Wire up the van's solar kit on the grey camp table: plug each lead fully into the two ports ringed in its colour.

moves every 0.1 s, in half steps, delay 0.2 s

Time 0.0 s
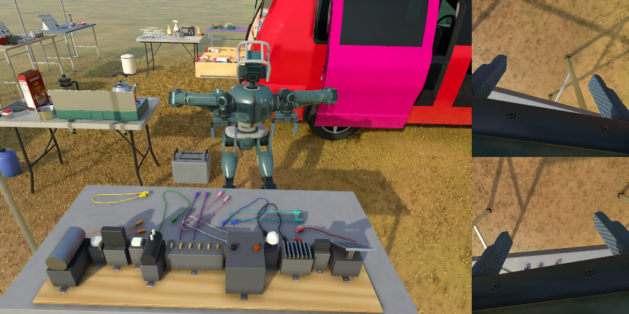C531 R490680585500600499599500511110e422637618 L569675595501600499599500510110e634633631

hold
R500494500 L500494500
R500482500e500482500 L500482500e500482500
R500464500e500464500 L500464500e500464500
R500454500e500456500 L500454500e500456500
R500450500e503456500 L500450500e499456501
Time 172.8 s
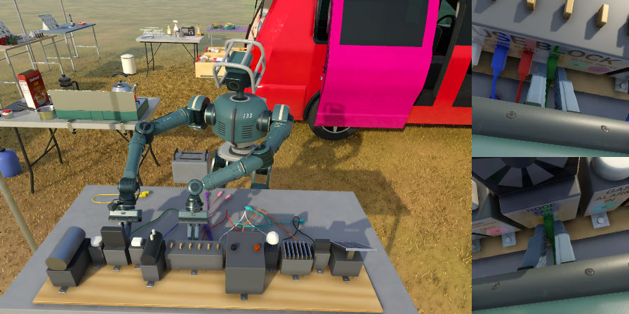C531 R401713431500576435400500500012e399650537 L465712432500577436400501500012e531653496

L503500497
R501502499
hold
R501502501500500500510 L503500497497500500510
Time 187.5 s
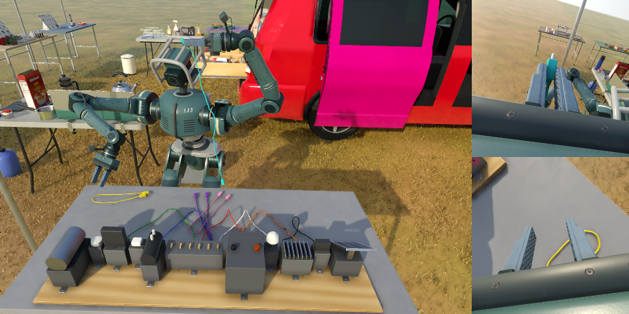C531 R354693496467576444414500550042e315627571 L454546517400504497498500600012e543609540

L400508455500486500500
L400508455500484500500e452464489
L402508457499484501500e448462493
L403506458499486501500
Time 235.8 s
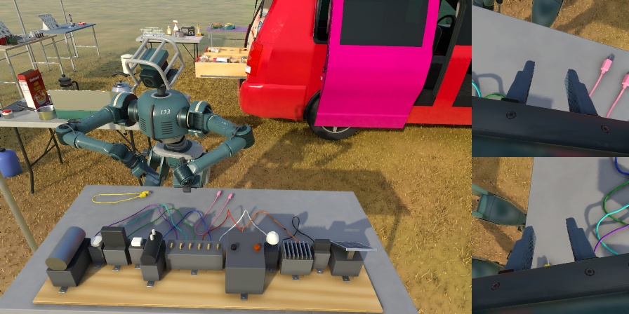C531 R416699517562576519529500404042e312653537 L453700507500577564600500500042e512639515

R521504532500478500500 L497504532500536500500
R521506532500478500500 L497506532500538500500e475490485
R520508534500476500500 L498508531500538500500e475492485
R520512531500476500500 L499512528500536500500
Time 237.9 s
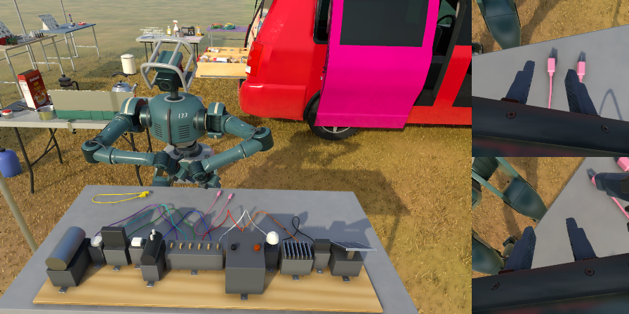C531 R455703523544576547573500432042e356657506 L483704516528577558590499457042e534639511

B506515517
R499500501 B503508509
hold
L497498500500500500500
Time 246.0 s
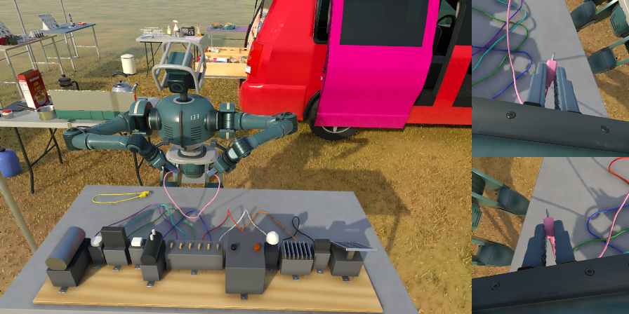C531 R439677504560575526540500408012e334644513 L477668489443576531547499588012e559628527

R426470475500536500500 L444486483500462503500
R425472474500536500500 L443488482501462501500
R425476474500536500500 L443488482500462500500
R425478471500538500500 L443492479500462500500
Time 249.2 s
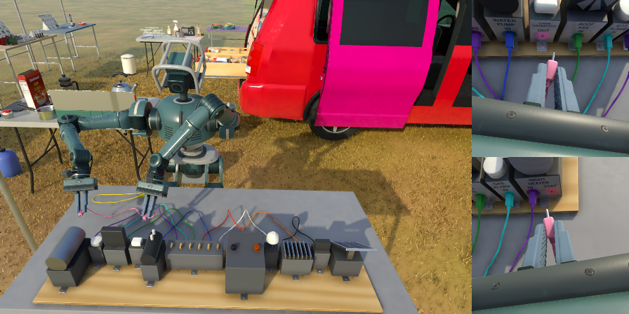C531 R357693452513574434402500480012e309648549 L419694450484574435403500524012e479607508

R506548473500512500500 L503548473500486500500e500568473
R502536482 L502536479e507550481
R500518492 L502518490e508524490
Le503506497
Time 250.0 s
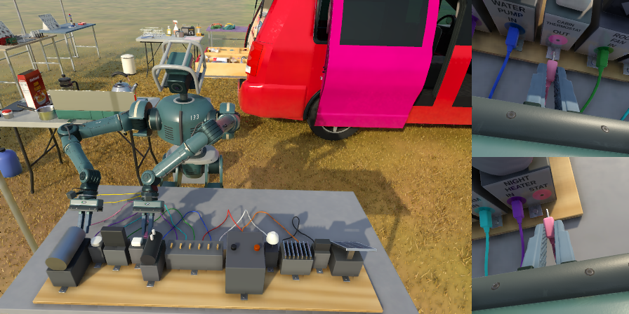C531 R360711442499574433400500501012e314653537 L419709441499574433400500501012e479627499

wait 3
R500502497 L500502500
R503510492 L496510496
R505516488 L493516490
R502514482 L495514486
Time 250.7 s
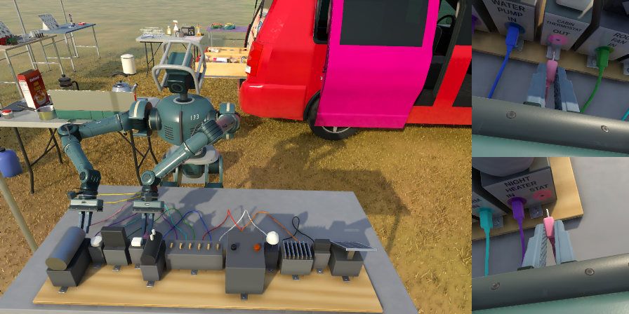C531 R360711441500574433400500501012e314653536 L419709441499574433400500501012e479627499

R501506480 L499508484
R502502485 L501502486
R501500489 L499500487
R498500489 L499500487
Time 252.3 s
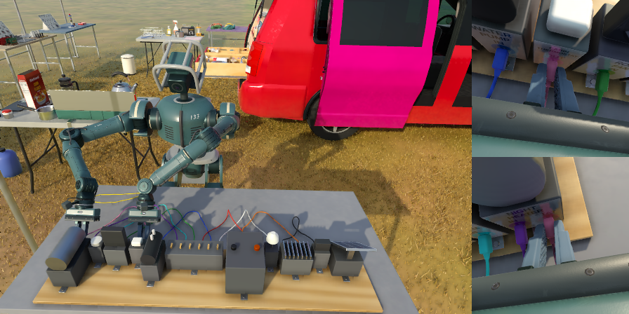C531 R361713431499576435400500501012e320655528 L418712431500576435400500500012e476635498

R499496466 L501498459
hold
hold
R499498484 L502500479e512506495
R500500500 L502502496e519504494
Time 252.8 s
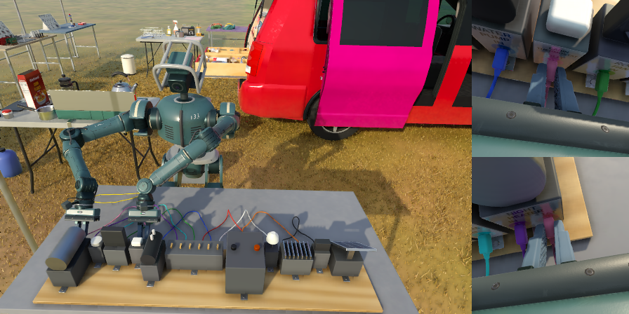C531 R360713431499576435400500500012e320655528 L418712431501576435400501500012e476636498

R500500503 L501500499e513502496
L503500497
hold
hold
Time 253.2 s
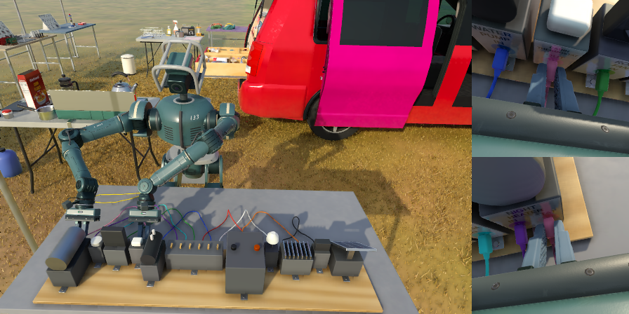C531 R361714431500574433400500501012e319655529 L418712431500575434400500500012e478636497

hold
R501498501500500500510 L503500497499500499510
R501498501500500500508 L501500499499500499508
hold
hold
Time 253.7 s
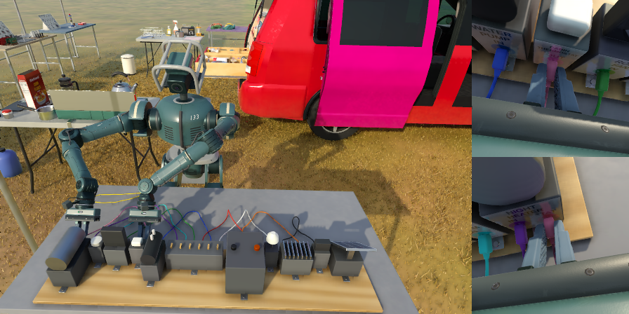C531 R361714431500574433400500500016e319655529 L418712431500575433400500501014e478636497

R498498504
R500478518 L500490506e511500498
R503458533500498500500 L501478513e520498495
R509456546500486500500 L506472519e526484498
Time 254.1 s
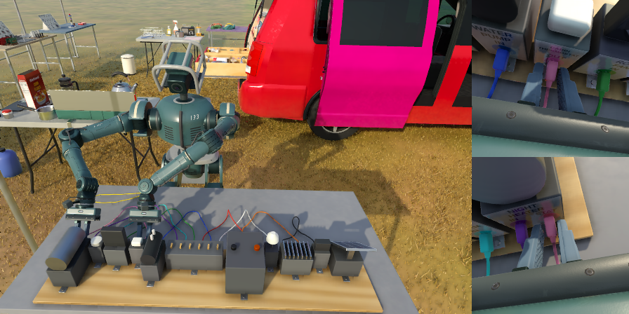C531 R361713432500574433400500500020e319655529 L418712431500574433400500501020e478636497

R514466555500474500500 L510470520
R516476556500466500500 L516470526
R516482556500462500525 L521470529501500501522
R517488557503460500500 L527474533
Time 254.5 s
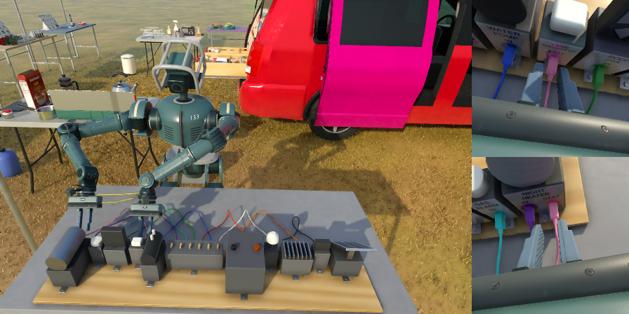C531 R362705440504574433400500493020e314651538 L419707434500574433400500501020e483633496

R517492557503462500500 L531476534
R518492556501462499500 L534478534
R518494556501460499500 L537480532501500499500
R517496557501460501500 L542484529
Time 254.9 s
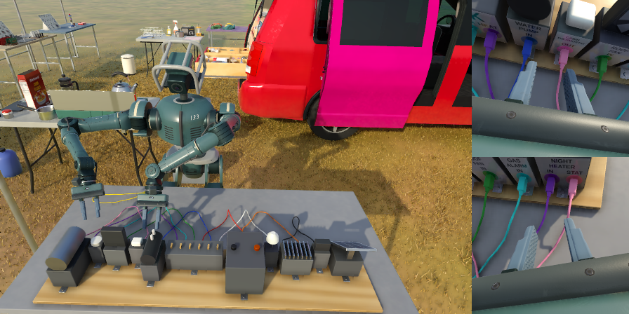C531 R365702454525575438407500463042e309649550 L425700442499574433400500501041e490626497

R517498557501462501500 L544486528
R520500558500460500500 L546488524
R520500558500460500500 L547488519503498500500e540476512
R518500556501462501500 L550490517
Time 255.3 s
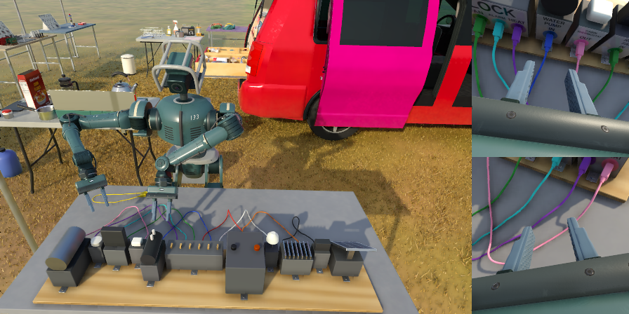C531 R369700465539575447420500441045e307649559 L433697448499575434400500501042e500620498

R518500556503462500500 L552490513
R518500556501460499500 L552492507
R518502556500460500500 L551492503501500499500
R518504556501462501500 L550494498
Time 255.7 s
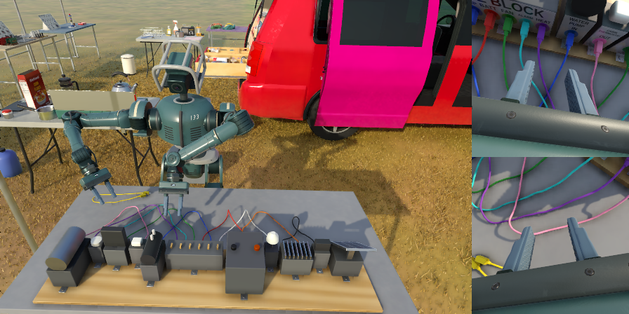C531 R373700479554576462443500418045e306648565 L445694453500575434400500500042e510616501

R518504556501462501500 L548496494e542492516
R519506553500462500500 L546500491e537494515
R519510553500462500500 L542504487e533502510
R517518549500462500500 L533514486
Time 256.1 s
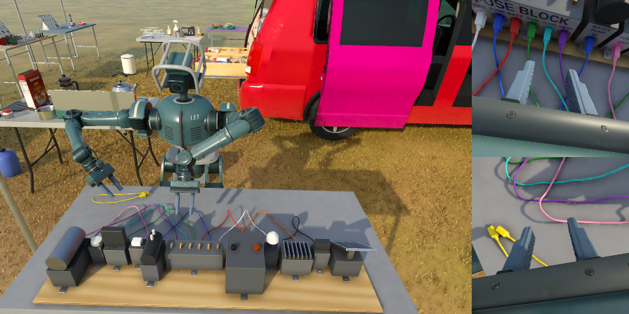C531 R377701492562576480469500405045e305648568 L456693453500576435400500501042e520615504

R515524543501464501500 L525520489501500499500e521522500
R509518525501478501500 L510512493e514518498
R501506507500492500500 L503504497
hold
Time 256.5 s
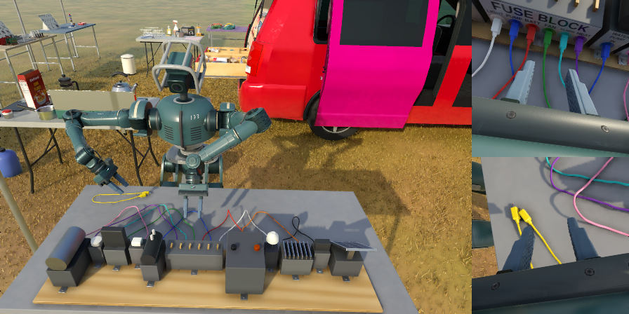C531 R381705503564576498497500400045e306648567 L464695450500576435400501501042e526617506

R500500500
hold
B495505500
B487513501
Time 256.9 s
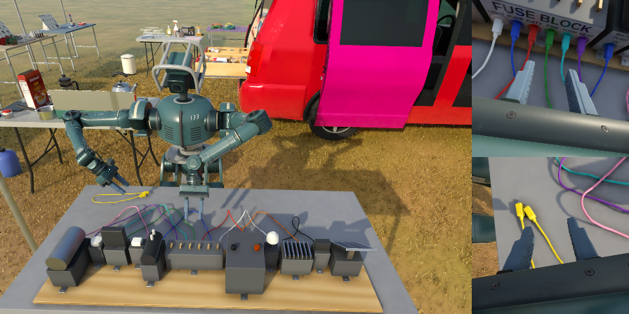C531 R381705504564576500500500400045e306649567 L464696450500576435400501501042e527618505

B479521501
B474526502
B473526502
B477522502
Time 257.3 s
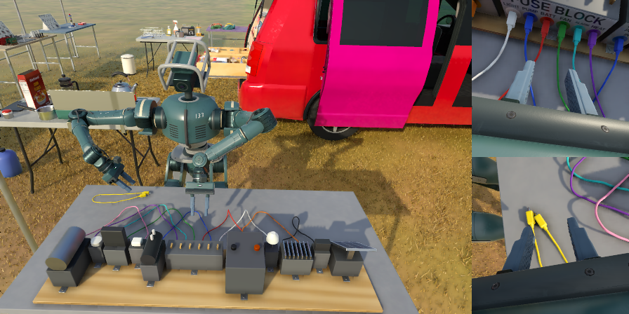C531 R388705510564576500501500400045e311649571 L471696456500576435400501500042e532618511

B485516501
B493507500
hold
hold
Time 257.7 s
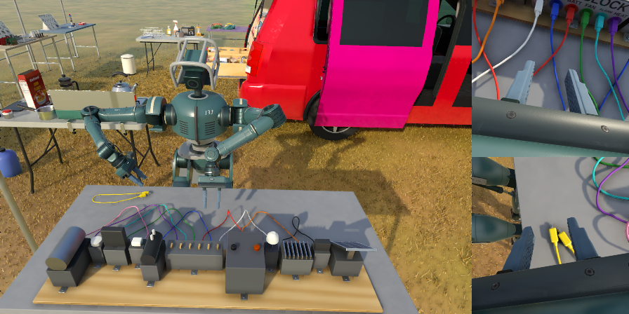C531 R397705519564577500501499400045e321649580 L481695465500576435400501500042e543618521

hold
hold
hold
hold
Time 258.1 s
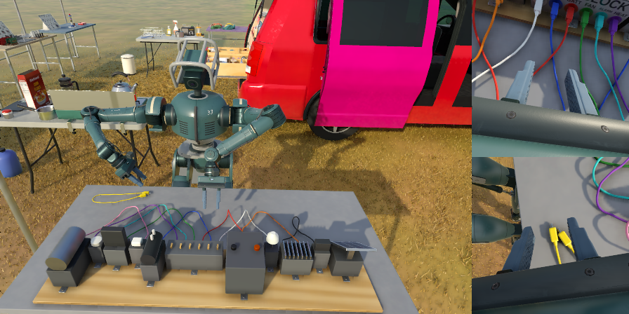C531 R397705518564576500501500400045e321649581 L480696465501576435400501500042e542618521

R511512503501500516477
R521526505501500531500
R522530504500500535500
R517532504500500535500
R511534503500500535500
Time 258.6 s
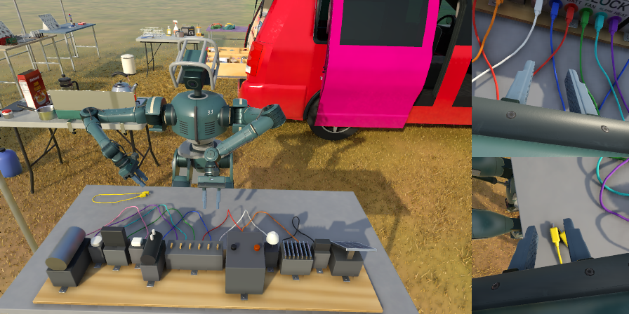C531 R399708519555583501501500400031e321649577 L480696465501576435400501500042e543618521

R510536502500500535500
R508536500500500535500
R506536500500500535500
R503532500500500524500
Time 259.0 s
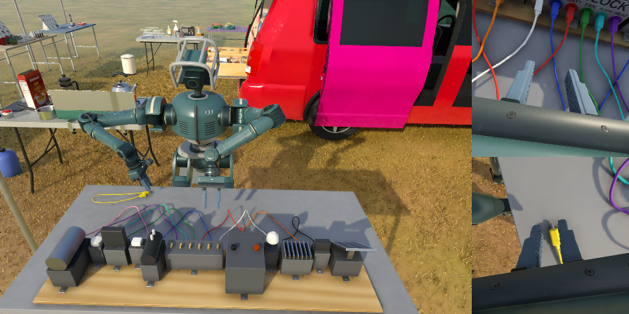C531 R402715520532595501502500400022e324651564 L480696465501576435400501500042e543618521

R500528500499500511500
R487516501
R477504502
R473500500
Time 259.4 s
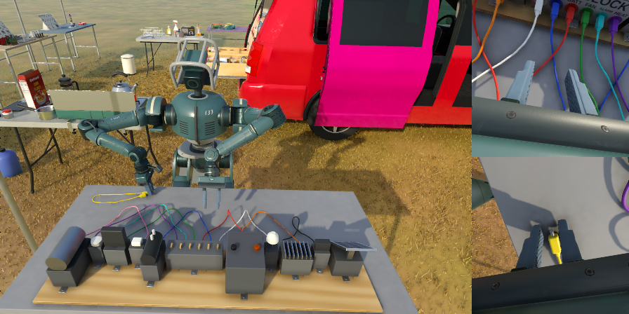C531 R403723520514599500502500400022e329654553 L480696465501576435400501500042e543618521

R473500500
R473500500
R473500500502500496500
R479500500501500483500
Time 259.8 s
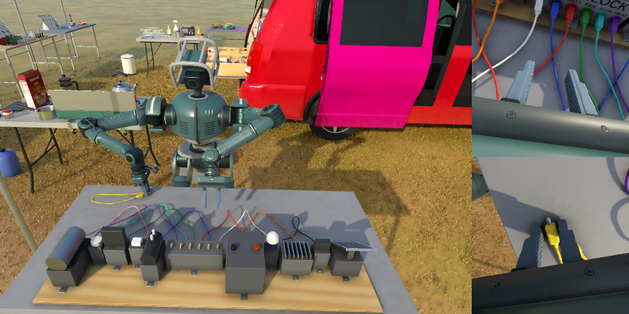C531 R398723520514599500502500400022e327654558 L480696465501576435400501500042e543618521

R487498501500498470500
R497498500500500465500
R506498500502500463500
R511498501502500463500
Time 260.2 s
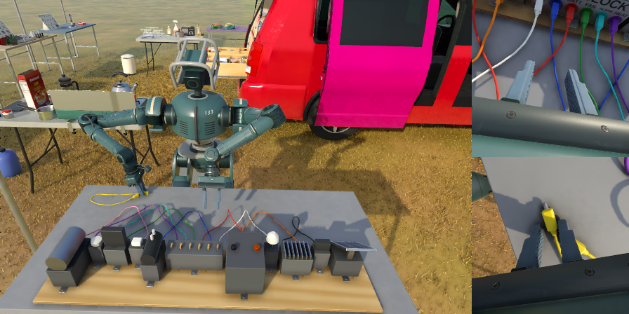C531 R393723520525597501502500400022e323652568 L480696465501576435400501500042e543618521

R514500501499500463500
R511500501499500463500
R508500500500500465500
R504500499500500479500
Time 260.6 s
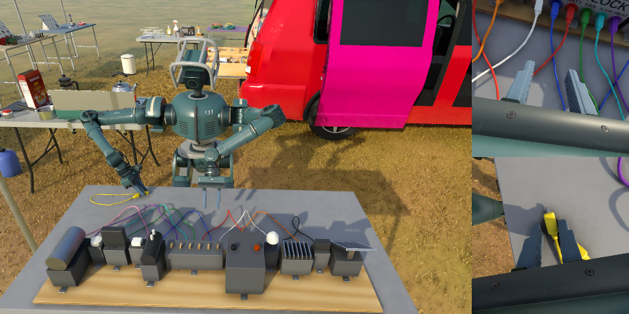C531 R395723520551586501502500400022e322651575 L480696465501576435400501500042e543618521

hold
hold
R501502501500500500478
hold
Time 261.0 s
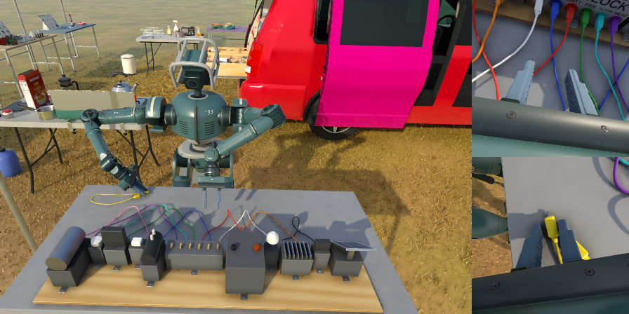C531 R396723520564577501502500400022e321651578 L480696465501576435400501500042e543618521

R501502501
hold
hold
hold
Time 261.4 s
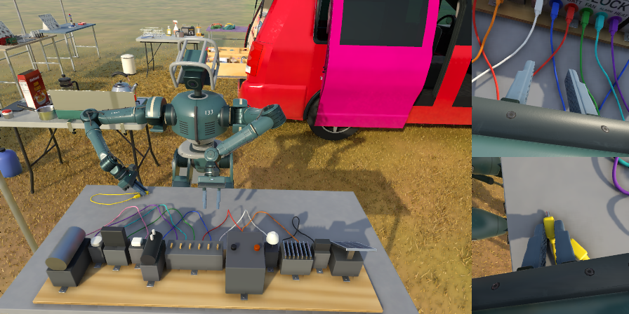C531 R396723520565576500501499400012e321651578 L480696465501576435400501500042e543618521

R523484501503498492500
R544464501502498482500
R548450500500500473500
R543442499500500467500
R533434497500500467500
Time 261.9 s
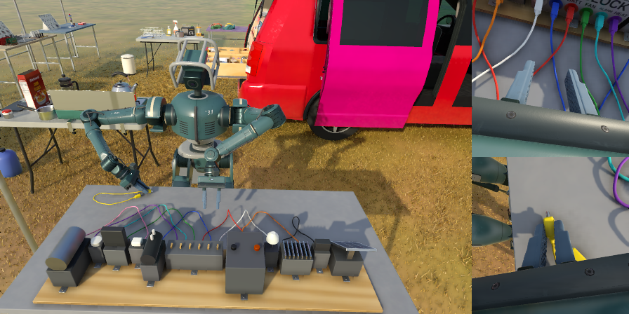C531 R399720520568573502502500400012e322652577 L480696465501576435400501500042e543618521

R527428497500502473500
R523416495
R516404494
R507400493
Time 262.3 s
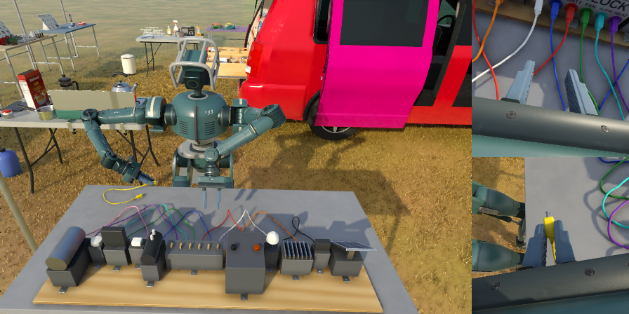C531 R408705520584555501501500400012e321651578 L480696465501576435400501500042e543618521

R502400493
R496400490501500504500
R493402490501500510500
R491404490499500511500
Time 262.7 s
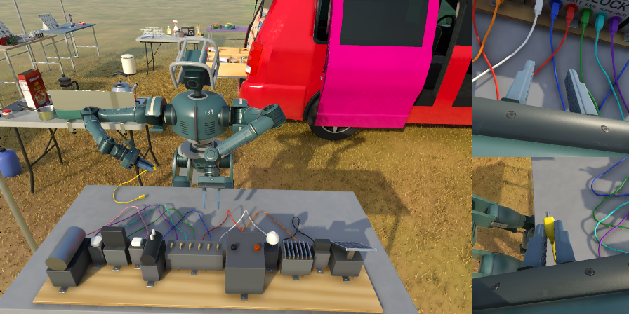C531 R410683518584554501501500400012e321648580 L480696465501576435400501500042e543618521

R488404489499500511500e504482472 Le500500500
R485402489500500503500e506480473
R485398489500500494500e505482479 L503500500
R485398489501500489500 L511496498500496500500
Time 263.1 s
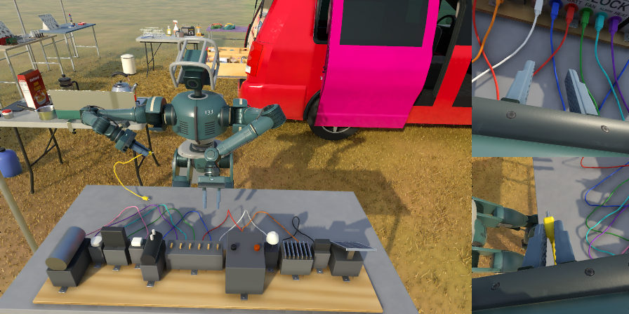C531 R408664516580560501501500400012e322646575 L480696465501576435400501500042e543618521

R486398488501500489500 L523492495500492500500
R485400487501500489500 L532492493500490500500
R485398489501500489500 L536492492500490500500
R485398489499500487500 L539490492500490500500
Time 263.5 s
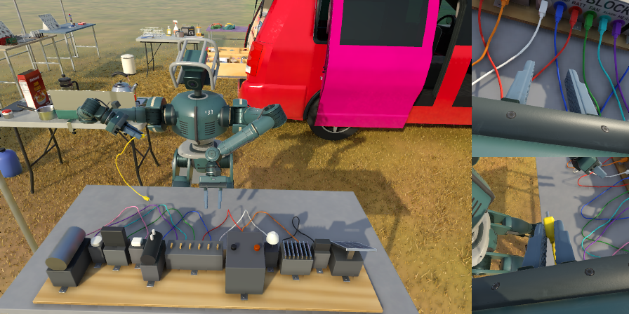C531 R405638513583556501501501400012e323642570 L483695465502576435400501497042e544618522

R486398491498500489500 L543490491500488500500e535516512
R486398491499500490500 L544492492500486500500
R489398491501500489500 L544494492501486501500
R490398492501502489500e523458466 L540492491500488500500
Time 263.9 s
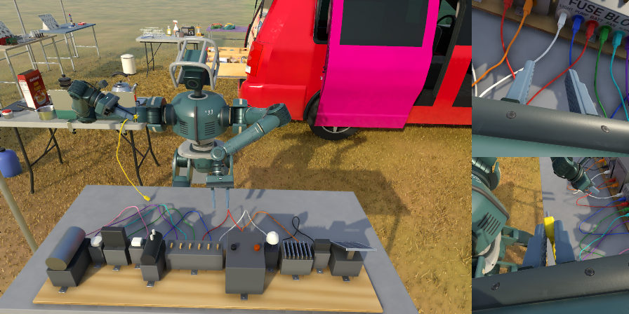C531 R401615511588548501501501400012e326637562 L491693463508576436401500489042e550619525

R492400494501502489500e524452473 L537494491500490500500
R494408497499500490500 L534498493500490500500
R497420497499500490500 L532502493500490500500
R499432496500500492500 L524508494500492500500
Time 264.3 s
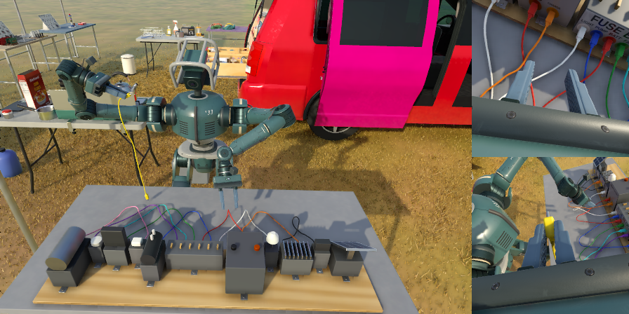C531 R399593509591541501500501400012e331628555 L500691461513576437402500479042e555620527

R499444499500500494500 L519512497500494500500e507516499
R500468500 L510510499e507514499
hold
hold
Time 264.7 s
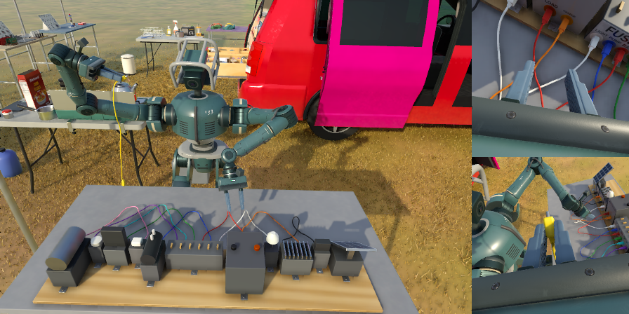C531 R399577508593536501501501400012e336620550 L506693460517577438404500473042e557622528

hold
hold
hold
hold
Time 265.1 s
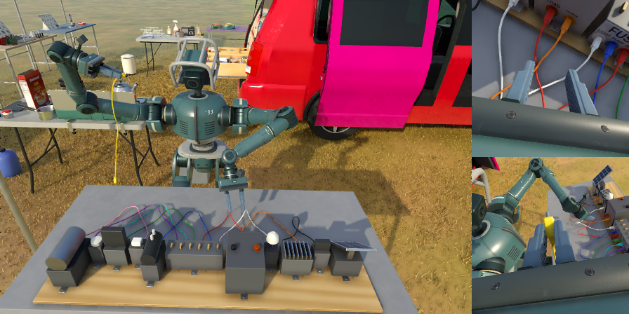C531 R399576508593536501500501400012e337619549 L506693460517577438404500473042e558623528

R500500497 L499498499
hold
L501500499
hold
